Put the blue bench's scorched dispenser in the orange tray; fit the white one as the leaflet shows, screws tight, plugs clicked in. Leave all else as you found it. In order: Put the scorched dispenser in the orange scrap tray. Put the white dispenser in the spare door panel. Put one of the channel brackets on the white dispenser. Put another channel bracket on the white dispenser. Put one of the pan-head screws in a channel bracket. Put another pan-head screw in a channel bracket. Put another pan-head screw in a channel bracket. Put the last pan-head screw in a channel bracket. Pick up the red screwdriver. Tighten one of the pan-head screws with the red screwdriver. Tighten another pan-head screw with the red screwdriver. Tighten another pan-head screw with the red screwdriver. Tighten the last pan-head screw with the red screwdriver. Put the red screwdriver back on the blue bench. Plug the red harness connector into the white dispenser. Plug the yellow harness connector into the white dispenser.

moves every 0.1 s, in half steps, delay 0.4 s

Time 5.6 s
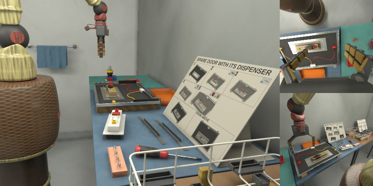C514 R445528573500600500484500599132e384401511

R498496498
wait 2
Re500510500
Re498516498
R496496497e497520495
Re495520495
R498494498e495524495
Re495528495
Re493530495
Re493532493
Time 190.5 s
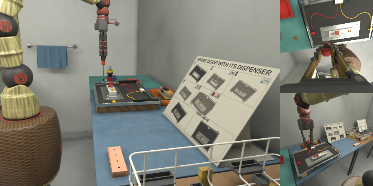C514 R450521564500600500513500401030e371439497

hold
hold
hold
hold
hold
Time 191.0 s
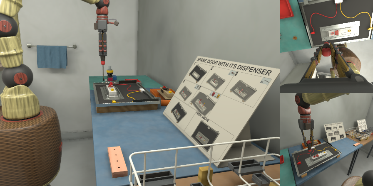C514 R449521563500600500513500401030e370439496

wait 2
R500508498
R502522500
R502528500
R500522500
R496516497
R497512495
R497508495
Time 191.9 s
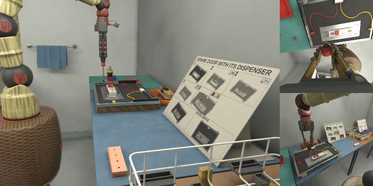C514 R450524563500600500513500401030e371439497

R498506498
R498506498
R498506498500506500500
R496502497500546500500
R496500497500590500500
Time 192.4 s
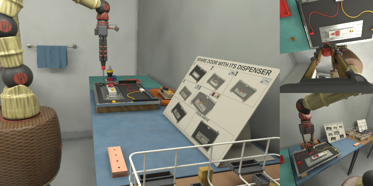C514 R450528563500600500513500401030e371439497

R496500497500616500500
R496500497500622500500
R496500497500622502500
R496500497502622500500
R496500497502622500500
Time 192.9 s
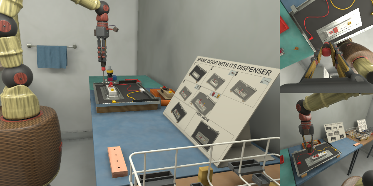C514 R450530563500600500472500404030e371439497

R496500499502622500500
R498500500502622502500
R498500500502622502500
R498500500502622500500
R496500499502622500500
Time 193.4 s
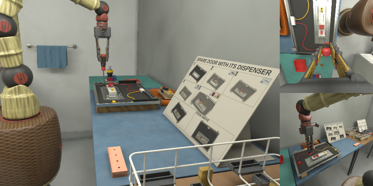C514 R449530563501600500402501478030e371439497

R498500500502622500500
R498500500502622500500
R500500500502622500500
R500500498502622498500
R500500498502622498500
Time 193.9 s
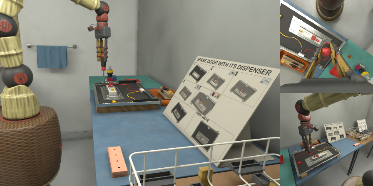C514 R449530564500600499434501575030e372439498

R500500498502622498500
R500500498502622498500
R500500498502622498500
R501500496502622498500
R501500496502622498500
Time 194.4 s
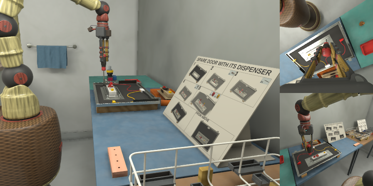C514 R449530564500600499534501594030e372439498

R501500496502622498500
R501498496500614500500
R498492498500574500500
R498488498500522498500
R496486497500458498500
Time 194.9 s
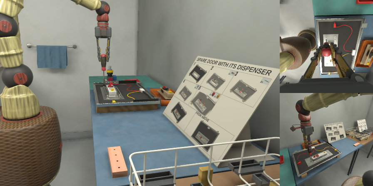C514 R450530564500600500599500515030e372439498

R496490497500410500500
R498494500500384500500
R498496500500380500500
R498496500500380500500
R496496497500380500500
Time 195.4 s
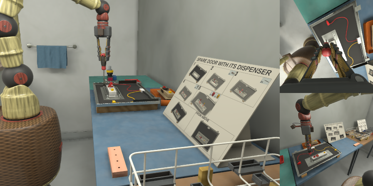C514 R450528564500600500600500493030e372439497

R496496497500378500500
R496496497500378500500
R496496497500380500500
R496496497500380500500
R497496495500378500500
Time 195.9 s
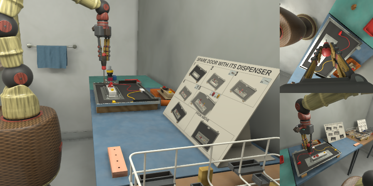C514 R450528564500600500555500583030e372439497

R497496495500378500500
R497496495500380500500
R497496495500380500500
R499496496500378500500
R499496496500378498500
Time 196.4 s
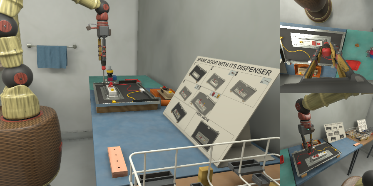C514 R449528564500600500453500588030e371439497

R499496496500378498500
R499496496500378500500
R501496496500380500500
R500498498500380500500
R498496498500378498500
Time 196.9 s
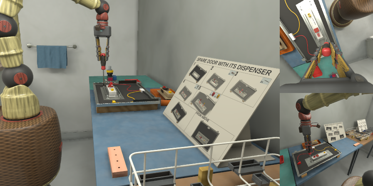C514 R449528564500600500400500501030e371439497

R498496498500386498500
R498502498500426500500
R498508498500470500500
R498508498
R498500498
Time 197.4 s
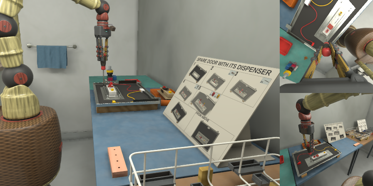C514 R450528564500600500451500413030e371439497

hold
hold
R496500497500548500500
R496500497500596500500
R496500497502620500500
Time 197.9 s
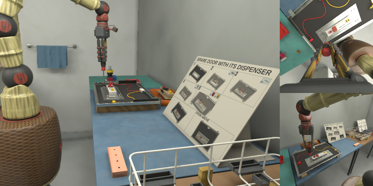C514 R450530564500600500472500404030e371439497

R496500497502622500500
R496500499502624500500
R496500499502624500500
R496500499502622500500
R498500500502622500500
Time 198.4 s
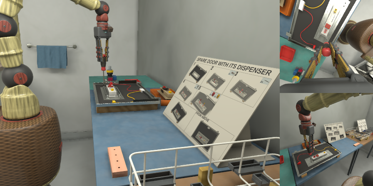C514 R450530563500600500421500439030e371439497

R498500500502622500500
R498500500502624500500
R498500500502624500500
R498500500504624501500
R500500500504622501500
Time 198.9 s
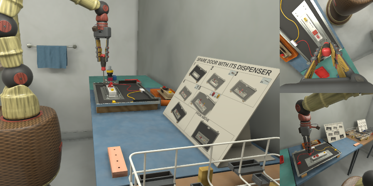C514 R449530564500600499409501540030e371439497

R500500500502622498500
R500500500502624498500
R500500498502624498500
R500500498504622499500
R500500498502622498500
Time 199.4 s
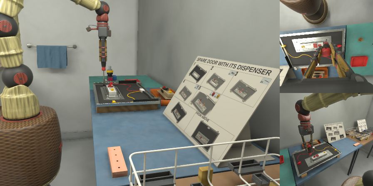C514 R449530564500600499492501600030e372439498

R500500498502624498500
R500500498502624498500
R501500496502624498500
R499498496502616498500
R499492496502576498500
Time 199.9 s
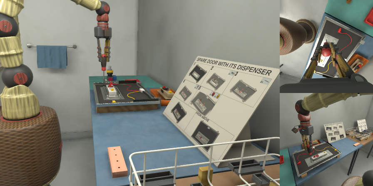C514 R450530564500600499583501555030e372439498

R498486498500524498500
R498486500500458498500
R498492500500408500500
R498496498500384500500
R498496498500380500500
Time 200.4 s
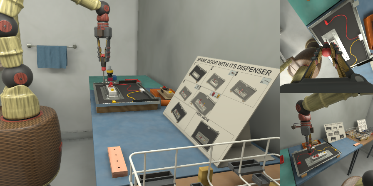C514 R450530564500600500596500472030e372439498

R496496499500380500500
R496496499500378500500
R496496497500378500500
R496496497500378500500
R496496497500380500500
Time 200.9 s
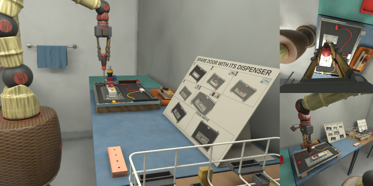C514 R450529564500600500585500553030e372439497

R496496497500380500500
R497496495498378500500
R497496495498378500500
R497496495500378500500
R497496495500380500500
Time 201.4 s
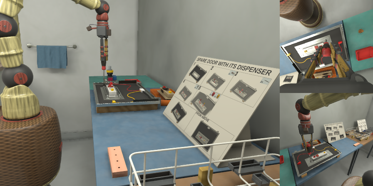C514 R449529564500600500494500600030e371439497

R499496496500380500500
R499496496500378500500
R499496496500378500500
R499496496500380500500
R499496496500380500500
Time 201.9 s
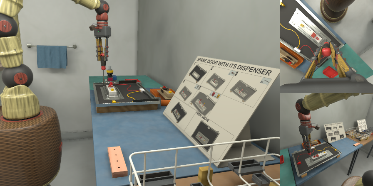C514 R449529564500600500410500543030e371439497

R500496498500378500500
R500496498500378500500
R500496498500386500500
R499502496500426498500
R499508496502478498500
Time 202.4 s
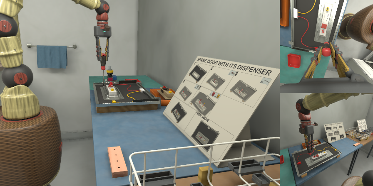C514 R449529564500600500419500441030e371439497

R496506497502542500500
R496500497500592500500
R496500499500616500500
R496500499500620500500
R496500499502622500500
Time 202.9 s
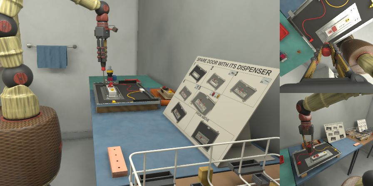C514 R450530563500600500467500406030e371439497

R496500499502622500500
R498500500502622500500
R498500500504622501500
R498500500504622501500
R498500500504622501500
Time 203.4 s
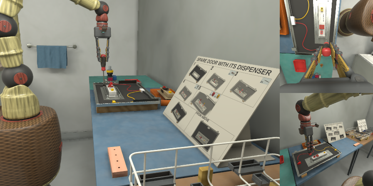C514 R449530564501600499402501478030e371439497

R498500500504622501500
R500500500504622501500
R500500500502622500500
R500500500502622498500
R498500500502622498500
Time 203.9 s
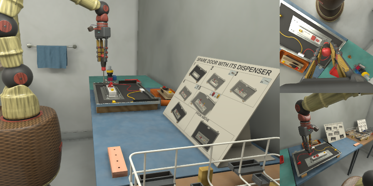C514 R449530564500600499434501575030e372439498

R500500498504622499500
R500500498504622499500
R500500498502622498500
R500500498502622498500
R501500496502622498500
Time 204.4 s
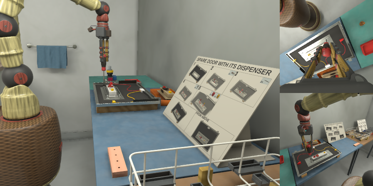C514 R449530564500600499534501594030e372439498

R501500496502622498500
R501500496502614498500
R498500498500574498500
R498500498500530498500
hold
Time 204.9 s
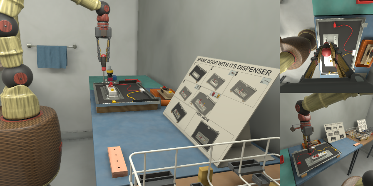C514 R450530564500600500599501515030e372439498

hold
R498492498
R498486498500492500500
R498486498500454500500
R498492498500410500500
R498496500500384500500
